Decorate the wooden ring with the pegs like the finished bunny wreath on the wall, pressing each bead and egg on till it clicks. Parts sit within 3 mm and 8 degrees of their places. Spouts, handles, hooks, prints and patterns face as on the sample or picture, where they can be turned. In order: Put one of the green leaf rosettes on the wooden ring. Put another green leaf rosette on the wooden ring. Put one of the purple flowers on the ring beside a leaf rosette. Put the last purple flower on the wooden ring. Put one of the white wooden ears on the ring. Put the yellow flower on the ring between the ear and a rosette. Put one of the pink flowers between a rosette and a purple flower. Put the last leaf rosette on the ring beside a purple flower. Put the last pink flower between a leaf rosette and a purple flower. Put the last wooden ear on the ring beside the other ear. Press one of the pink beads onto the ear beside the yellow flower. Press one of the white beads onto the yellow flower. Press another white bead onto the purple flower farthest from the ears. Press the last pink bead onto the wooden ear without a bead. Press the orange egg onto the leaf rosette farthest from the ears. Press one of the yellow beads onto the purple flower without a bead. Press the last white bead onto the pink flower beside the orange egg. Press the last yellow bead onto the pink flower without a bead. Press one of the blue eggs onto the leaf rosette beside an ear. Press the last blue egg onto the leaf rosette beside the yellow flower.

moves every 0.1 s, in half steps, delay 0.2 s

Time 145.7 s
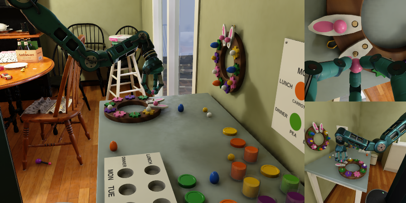C521 R496612562500600500430500571014t500485651i514508651m487507652e428569544

R502542499500504500500
R499544498
R499534498
R500530500
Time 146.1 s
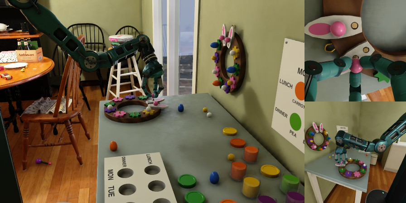C521 R497618562500600500431500572014t500485651i514508651m487507652e427570544

R500528500
R497524500t500524485i468483476m532482474
hold
R500514500
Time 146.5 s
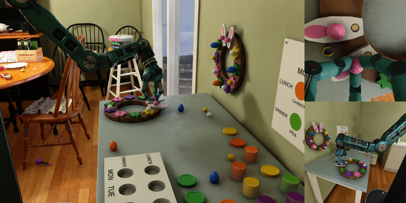C521 R497621562501600501431500572014t500485651i514508651m488507651e427570544

R500504500
R499494498
R499488498498500501500
R499488498
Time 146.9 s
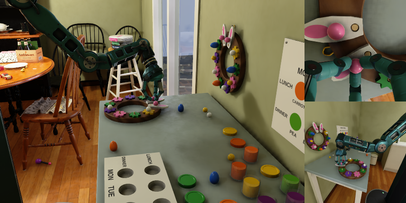C521 R497620562500600500431500572014t500485651i514508651m488507651e427570544

hold
hold
hold
hold
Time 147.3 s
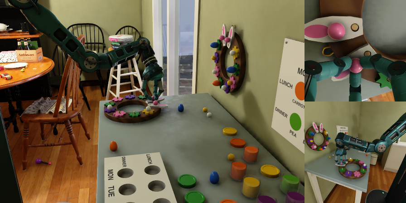C521 R496619562500600500431500572014t500485651i514508651m488507651e427570544

R501500502t500519489i475485483m525485482
Rt500507497i491495495m509495495
R500498500t500499500i501500500m499500500
R500496500t500499500
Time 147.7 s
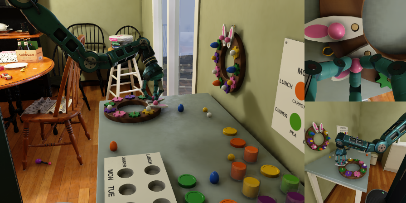C521 R497620562500600500431500572015t500485651i515508652m487507652e427570544

R500488500t500498500i501501500m499501500
R498476497t500498499i501501499m499501499
R491466477500502500500t500494500i505503500m494504500
R482462451t500492500i507504500m491505500
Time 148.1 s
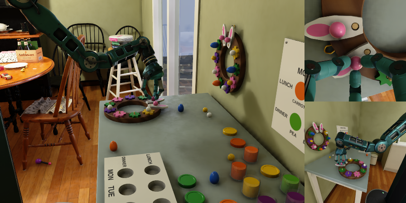C521 R497617562500600500431500572019t500482651i516509652m486508652e427570544

R471470422500504500500t500493501
R463482405500504500500t500495501i504502501m495503501
R459494396500506503500
R461500395500506503500
